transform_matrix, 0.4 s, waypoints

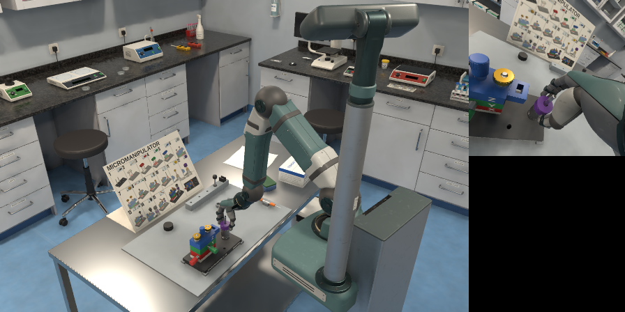R 518 31 96, 3 16 -99, 98 -19 0, 37, tips 6 21 123, 26 72 125, 7 75 126. Base. Camera -471 875 1125, 65 -58 -49, -67 -74 0
matrix: 0.191 0.981 0.029 0.518 0.969 -0.193 0.157 0.031 0.160 -0.002 -0.987 0.096; gripper: 0.037; thumb: 0.006 0.021 0.123; index: 0.026 0.072 0.125; middle: 0.007 0.075 0.126
base: 0.000 0.000 0.000

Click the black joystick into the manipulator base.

matrix: 0.193 0.981 0.030 0.519 0.968 -0.195 0.157 0.030 0.160 -0.001 -0.987 0.096; gripper: 0.053; thumb: 0.013 0.012 0.124; index: 0.024 0.081 0.125; middle: 0.007 0.081 0.125
